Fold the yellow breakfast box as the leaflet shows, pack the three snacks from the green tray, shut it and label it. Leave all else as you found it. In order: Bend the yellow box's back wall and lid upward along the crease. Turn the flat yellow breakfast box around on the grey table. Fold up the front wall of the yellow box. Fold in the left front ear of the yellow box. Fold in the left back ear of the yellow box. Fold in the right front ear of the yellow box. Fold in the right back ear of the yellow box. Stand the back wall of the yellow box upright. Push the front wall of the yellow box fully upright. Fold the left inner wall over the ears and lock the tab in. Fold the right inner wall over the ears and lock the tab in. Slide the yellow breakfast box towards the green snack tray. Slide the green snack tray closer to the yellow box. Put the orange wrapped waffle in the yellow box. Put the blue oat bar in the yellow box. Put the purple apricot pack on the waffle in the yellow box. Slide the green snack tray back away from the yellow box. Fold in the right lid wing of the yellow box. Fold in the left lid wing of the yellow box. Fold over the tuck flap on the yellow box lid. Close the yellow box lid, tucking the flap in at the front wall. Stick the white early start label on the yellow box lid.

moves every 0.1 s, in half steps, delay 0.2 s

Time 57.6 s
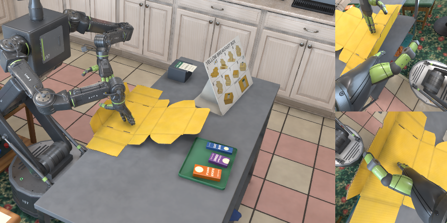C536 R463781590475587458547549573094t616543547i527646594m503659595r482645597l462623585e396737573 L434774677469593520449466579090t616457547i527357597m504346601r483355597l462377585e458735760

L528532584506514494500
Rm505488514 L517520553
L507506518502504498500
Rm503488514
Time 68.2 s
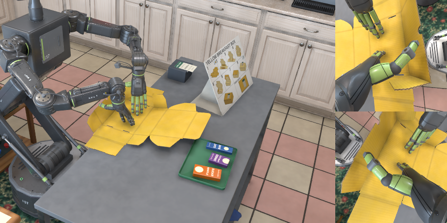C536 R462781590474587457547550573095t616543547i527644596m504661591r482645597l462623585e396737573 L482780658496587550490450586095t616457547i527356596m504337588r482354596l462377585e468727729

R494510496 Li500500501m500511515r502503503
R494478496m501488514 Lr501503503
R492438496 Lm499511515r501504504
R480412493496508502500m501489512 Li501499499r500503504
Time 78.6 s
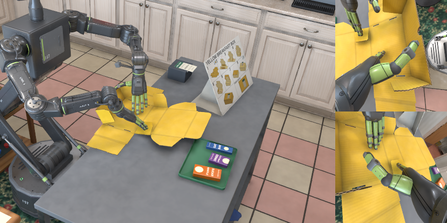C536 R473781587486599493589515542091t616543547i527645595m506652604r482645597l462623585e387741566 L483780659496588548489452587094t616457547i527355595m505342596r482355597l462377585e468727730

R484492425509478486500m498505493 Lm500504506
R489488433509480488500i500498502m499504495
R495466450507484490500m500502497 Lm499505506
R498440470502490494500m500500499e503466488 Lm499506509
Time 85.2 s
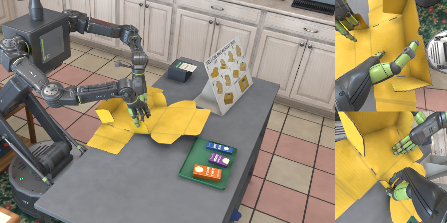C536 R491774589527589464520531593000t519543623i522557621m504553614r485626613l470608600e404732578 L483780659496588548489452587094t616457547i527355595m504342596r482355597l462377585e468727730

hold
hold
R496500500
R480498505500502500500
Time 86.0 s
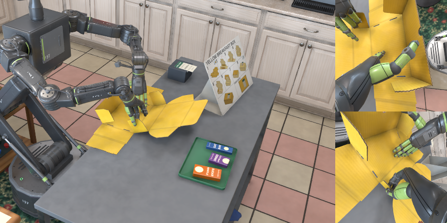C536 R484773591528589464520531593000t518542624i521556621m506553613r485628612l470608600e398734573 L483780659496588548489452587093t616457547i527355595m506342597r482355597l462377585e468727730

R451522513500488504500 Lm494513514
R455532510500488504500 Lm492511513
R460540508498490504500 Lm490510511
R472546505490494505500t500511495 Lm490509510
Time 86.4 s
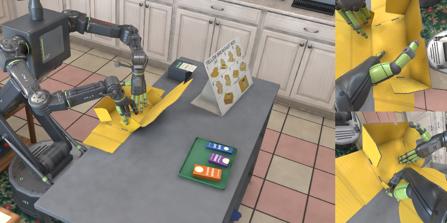C536 R475776594531589466514531594000t516541624i521555621m506551610r485628612l470608600e391737568 L482780659496588548490452587093t616457547i527355595m506343598r482355597l462377585e468727730

R486552501484496505500t500510495m499493499 Lm490507508
R496556498478498507500m500494501 Lm492506507
R502556492476500507500t499518494m499495501 Lm494504505
R507538490484498505500t497522492m499496501 L506512504512498503500m500504505
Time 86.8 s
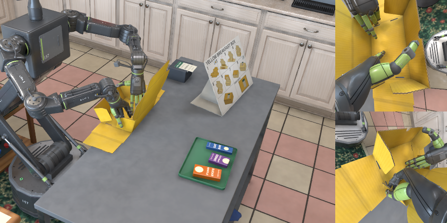C536 R471783595532585459510540591000t517537624i521552619m506547607r485628612l470608600e389740568 L482780659496587548491451587094t616457547i527355595m500341595r482355597l462377585e468728730

R507530488490498507500t495523492 L506508502508498500500m505504506
R507530486 Lm509504506
L504508502508498502500m512502503
R503530488489502509500 Lm513503503
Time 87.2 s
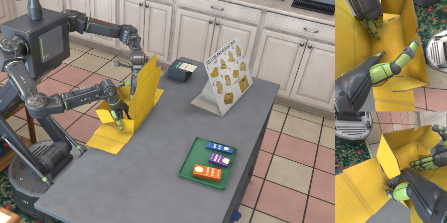C536 R472784595534584457508543590000t518538624i521553619m506548607r484627612l470608600e390740568 L482780659497588548489452587094t616457547i527355595m502341595r482355597l462377585e468728730

Rt498521492 Lm513504504
Rt496522492r503502500 Lm510506507
Rt494522492r505501500 L500498502m504511513
R503530488486500509500t492523491r506501500 L500462502m498512515
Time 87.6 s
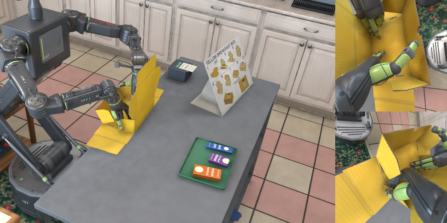C536 R472784595535584458507542590000t518538624i521553619m506548607r484627613l470608600e390740568 L483780659496587548488452587095t616457547i527355595m510340593r482355597l462377585e468728730

Rt491523491r507502499 L500422500m490512514
R501530488485500511500r508502498 L500396498m489506506
L494396500502498502500m495498497
L466418502494490502500m501494494e503460514
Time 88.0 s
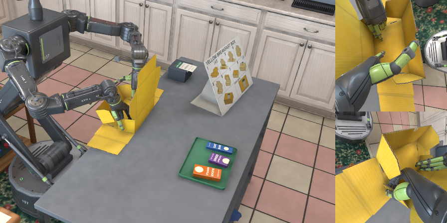C536 R472784595535584458507542590000t517538625i521553619m506548608r484627613l470608600e390740568 L482766660496586550489450586088t616457547i527355595m503353609r482355597l462377585e469721729

L434448505484484501500m502494494
L409480509478478501500
L402502507476474501500
L396516505474472501500
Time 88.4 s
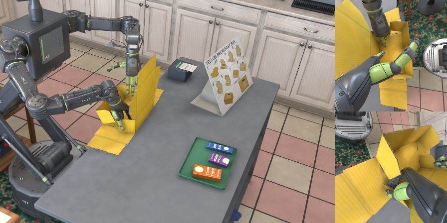C536 R473784595535584458507542590000t517539625i521553619m506548608r484627612l470608600e390741568 L469754660491591540480459589091t616457547i527355595m504347602r482355597l462377585e469717736

L396518501474472503500
L394518498474474503500
L396516497476474503500
L398508495484474507500
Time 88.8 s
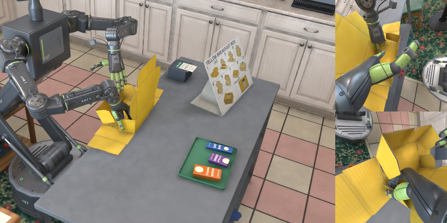C536 R473784595535584458507542590000t517539625i521553619m506548608r484627613l470608600e390741568 L446758660485597519462477590091t616457547i527355595m504347602r482355597l462377585e467723744

L402506493491476512500
L418518492503480512500
L438538491511484513500
L468564492
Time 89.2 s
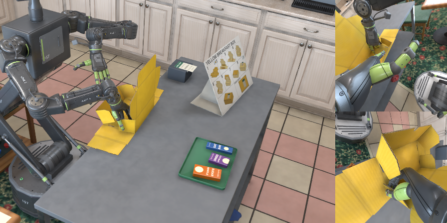C536 R473784595535584458507542590000t517539625i521553619m506548608r484627613l470608600e390741568 L425760658478597508448481583091t616457547i527355595m504347602r482355597l462377585e468726735

L494580494500496504500
L515572487486494497500
L527554475474488491500
L532536470471486486500
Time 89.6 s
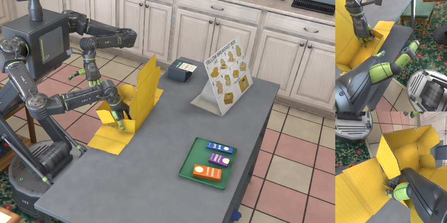C536 R473784595535584458507543590000t517539625i521553619m506548608r484627612l470608600e390741568 L422775656475597506444480580091t616457547i527355595m504347602r482355597l462377585e465737734

L534522468473488487500
L542502472482494491500e493500520
R497530490484500509500 L547486478494498496500
R497532490480498497500 L535486486r500500501
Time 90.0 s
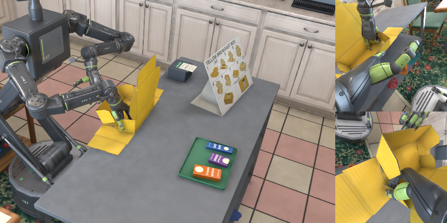C536 R473784595535584458507542590000t517539625i521553619m506548608r484627612l470608600e390741568 L429780649483598487437499578091t616457547i527355595m504347602r482356598l462377585e462742740

R495532490475494485500 L516494493r500501503
R492532492471492478500
R490532491469494476500 Lr500498498
R490532491469494474500 L502500498r499495494
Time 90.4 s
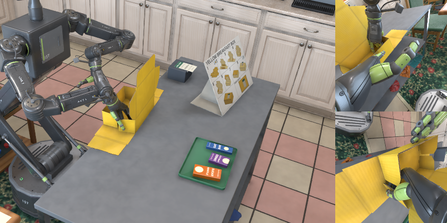C536 R473784595547577456509546589000t514539625i522555620m506549609r485628612l470608600e386742566 L434778648484598487437500578091t616457547i527355595m504347602r483358601l462377585e463740740

R490532493469494474500 L504498504
R490530493475498487500 L508494540508502504500r498496494
R492530494480502499500 L514488579514506509500r498496494
Rt504521492r500501500 L519482599519510513500r498496494
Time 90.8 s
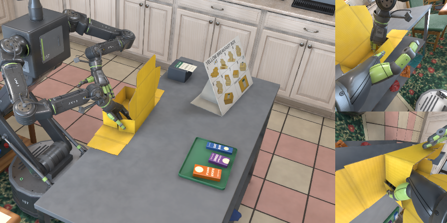C536 R473784595564560453515551585000t513538625i522556620m506549610r485627612l470608600e377745562 L434777651483598489437498578091t616457547i527355595m504347602r483354597l462377585e463738744

Rt505521492r499501500 L521478601519514517500r500501501
R492530492t506521492 L525488601513516517500r501503504
Rr503502499 L527504600503516512500
Rr507502499 L529530592494508502500
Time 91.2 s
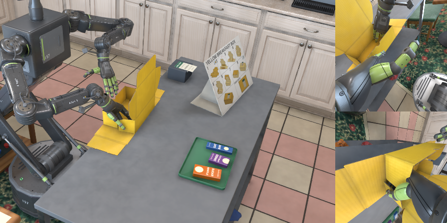C536 R473784595563561452514552584000t515538625i522556620m506548610r482627613l470608600e378745563 L438774670474596502444483581091t616457547i527355595m504347602r481353594l462377585e459730760

Rt502520493r511502498 L532554578486500491500
L531568566485494481500
L529572558487488475500
L523570549493482474500
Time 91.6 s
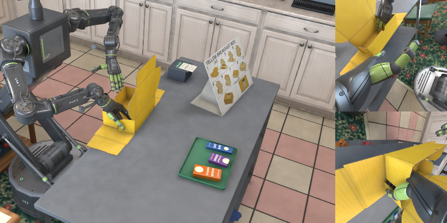C536 R473784595563560452514552584000t518539625i522556621m506549610r482626613l470608600e378745563 L444783690475597497448489585091t616457547i527355595m504347602r482355597l462377585e442723785

L520564543497478474500
L520558541501480476500
L526556543503482478500
L531556552503486482500
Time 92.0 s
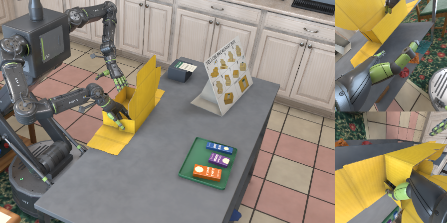C536 R473784595563560451515552584000t518539625i522556621m506549611r483626613l470608600e378745563 L450799701496600491435505576091t616457547i527355595m504347602r482355597l462377585e431720794

L535554554501492486500
L526538539500496492500
hold
hold
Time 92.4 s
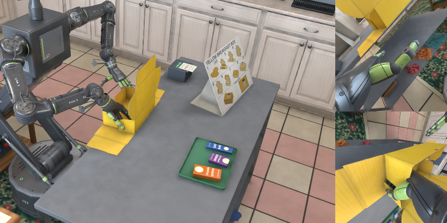C536 R473784595563560451515552584000t518539625i522556621m506549611r483626613l470608600e378745563 L456810712507599492431511571091t616457547i527355595m504347602r482355597l462377585e428720795

hold
hold
hold
hold
L504498496
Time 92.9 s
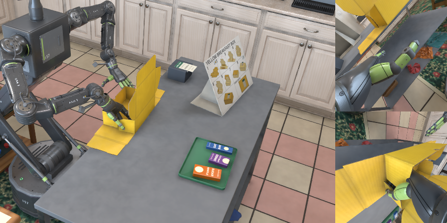C536 R473784595563560451515552584000t518539625i522556621m506549611r483627613l470608600e378745563 L456810712507599492431511571091t616457547i527355595m504347602r482355597l462377585e428720795

hold
hold
hold
L525498487
L549496477
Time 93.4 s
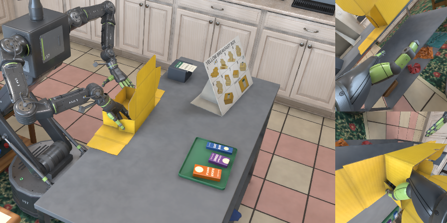C536 R473784595563560451515552584000t518539625i522556621m506549611r483626613l470608600e378745563 L457810712507599492431511571091t616457547i527355595m504347602r482355597l462377585e428720795

L559492473500502500500
L557482477
L542458492500506498500
L526436505498512498500
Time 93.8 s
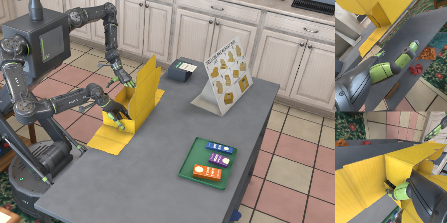C536 R473784595563560451515552584000t518539625i522556621m506549611r483626613l470608600e378745563 L467809708507599492431511572091t616457547i527355595m504347602r482355597l462377585e432723793

L518424507496514496500
L516424501496516496500
L518434495498522498500m501499499
L523444489498526500500i500499498m501498498
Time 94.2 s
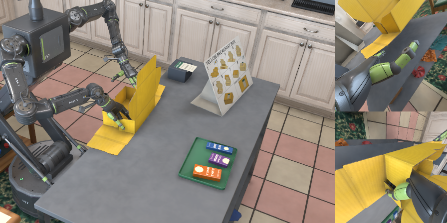C536 R473784595564559451515553584000t518539625i522556621m506548611r483627613l470608600e378745563 L472795709508599490438513577091t616457547i527355595m504347603r482355597l462377585e427715796

L527448485498530500500i500496494m500499499
L531446484500536500500i499496494
L533446474500538500500i499495494m500501501
L534450464498540500500i500496494
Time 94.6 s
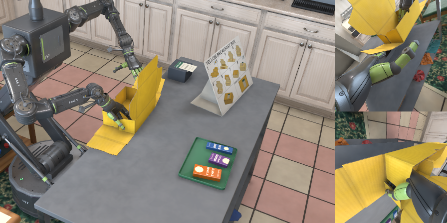C536 R473784595564559450516553583000t518539625i522556621m506548611r483626613l470608600e378745563 L476785708507599488451514586091t616457547i527357598m505346601r482355597l462377585e427714796

L532454456498540500500i501496494e550520467
L533456448498538500500i503496494e556514459
L527458439498536500500i503500499e559516451
L520466431496532500500i503503503
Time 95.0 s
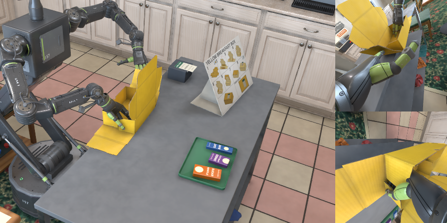C536 R473784595564559451516553583000t518539625i522556621m506548611r484626613l470608600e378745563 L484773701503599486482514597092t616457547i526353593m505347602r482355597l462377585e438718789

L511478442496522500500i502506507
L506490470498510500500i500507508
Li498503504m499499499
Li498499500m499498498
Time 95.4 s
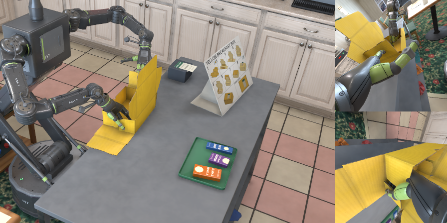C536 R473784595564559451516553584000t518539625i522556621m506548610r483626613l470608600e378745563 L488767689500599484501516599090t616457547i529357597m505347603r482355597l462377585e447721780

Li498497497m499498497
Lm500498497
Lm501497495
L498500498i500499499m501498497
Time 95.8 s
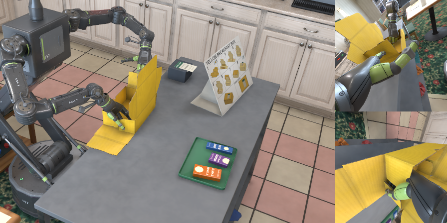C536 R473784595564559451516553584000t518539625i522556621m506548610r484626613l470608600e378745563 L488767689500599483502517599090t616457547i527358598m504346602r482355597l462377585e447722780

Lm502499498
Lm502501501
Lm503502504
Lm502505506
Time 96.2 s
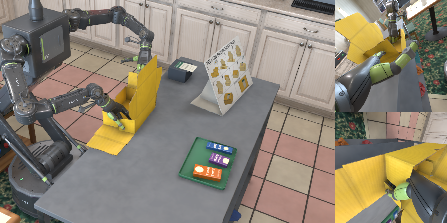C536 R473784595564559451516553584000t518539625i522556621m506548610r484626613l470608600e378745563 L488767689500599483501517599091t616457547i527356597m504345599r482355597l462377585e447721780

L500500494500500500500t498509514i498516514m500524519r504524519l504508509
L501494480494502502500t484522541i494557529m498559523r505550524l510527522
L502486466488504501500t460529559m498552516l510526520
L502482458486506501500t433525558i497539512r502526506
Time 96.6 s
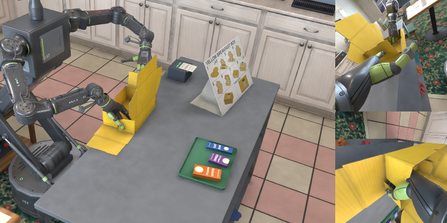C536 R473784595564559451516553584000t518539625i522556621m506548610r483626613l470608600e378745563 L488767689500599483501517599087t616459550i526360600m506354609r483360602l463378587e447722780

L500484456486506501500t414511537i499517502m500511500r501515501
L500484456486504499500t437502516i500505500m500512500r500514501l501509503
L502482458486504499500t466499503i500504500m500512500r500513500l501509502
L502482458486506501500t491499500m500505500r500505500l501509501
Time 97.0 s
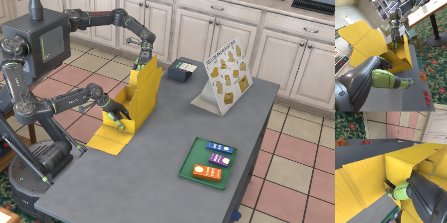C536 R473784595564559451516553584000t518539625i522556621m506548610r483626613l470608600e378745563 L488764680498596472505528596064t534491624i521417626m504408625r488409621l472406607e450724776

L500484456488506501500t498505500i500501500r500503500
L495486448498508500500t500493499i500506499m500503499
L487488439508512498500t501478497i500513498m500508499e535492448
L487496435516518497500t502463492i500519496m500511498
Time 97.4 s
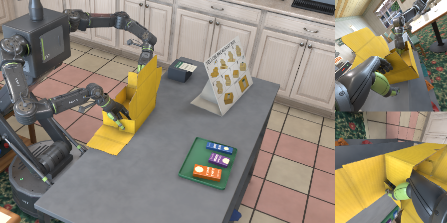C536 R473784595564559451516553584000t518539625i522556621m506548610r484626613l470608600e378745563 L489760671497593464509536593058t515491625i521419626m504418625r487418622l473418609e454727770

L489506437522520495500t500504500i500495500m500497501
L493520448526520493500i500488502m500490502
L496530460526520491500m500488502r500498500
L501538472528518491500i500491501m500492501
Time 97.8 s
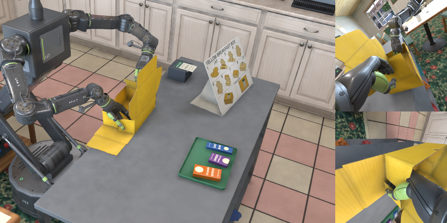C536 R473784595564559451516553584000t518539625i522556621m506548610r484626613l470608600e378745563 L487760659495597477522524595029t516472622i521430624m504426624r487420622l473417609e463724755

L503544482531516490500i500493501
L504546494531510490500i500495500
L506546506529506489500i501500500
L505544510522504491500i500502500m500500501e505490480
